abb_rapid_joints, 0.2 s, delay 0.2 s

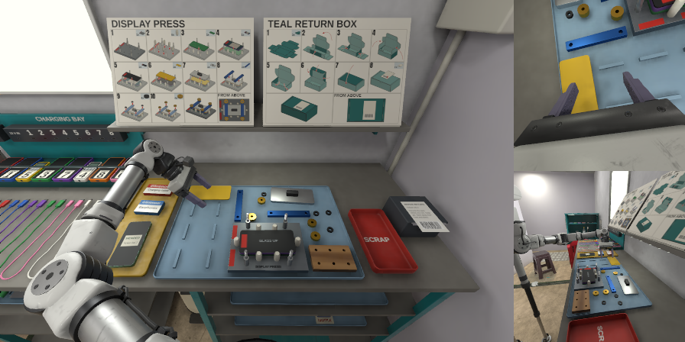R joints -67 81 80 72 62 93 82, 772 182 55, 0 -63 -78, -100 0 0, 82. Torso joints 639. Base. Head 0 38. Camera 256 0 563, 79 0 -62, 0 -100 0
MoveAbsJ [-66.8,81.4,79.8,72.4,62.4,93.0,82.2], vmax, fine, tool0;
g_MoveTo 82.3;
Set_torso [639.0];
Set_base [0.0,0.0,0.0];
Set_head [0.0,38.1];

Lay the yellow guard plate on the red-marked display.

MoveAbsJ [-62.8,80.4,80.7,66.1,63.6,92.4,85.5], vmax, fine, tool0;
Set_base [-0.1,0.1,0.0];
